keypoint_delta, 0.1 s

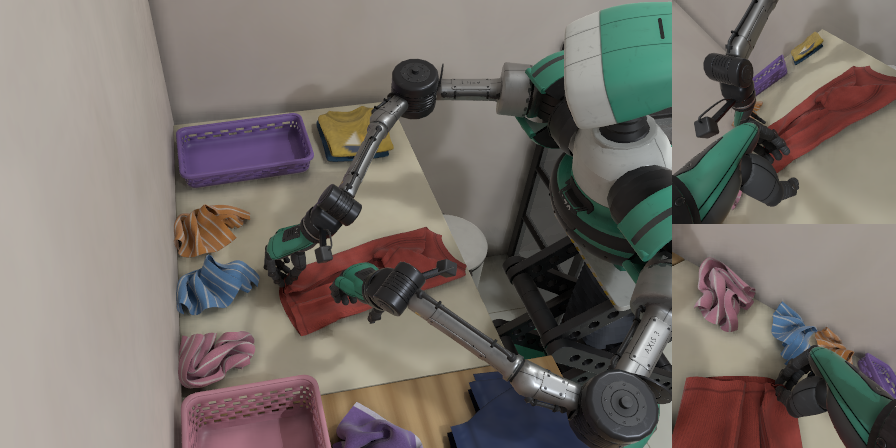R -97 981 856, 1 100 -1, -100 1 9, 0, tips 16 45 122, 22 57 125, 4 56 124, -12 52 122, -28 54 109. L 53 918 737, -4 100 8, 44 9 -89, 35, tips 15 -22 124, 21 -72 125, 4 -72 125, -12 -72 122, -28 -74 109. Base. Camera 1772, 0 69 72, 100 0 0

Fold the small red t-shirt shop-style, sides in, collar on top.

R502497503494501501494499497t502514494i499488495m500495498r500500500l500500500 L500500500498500504502501496t500500500i500500500m500500500r500500500l500500500 B500500500
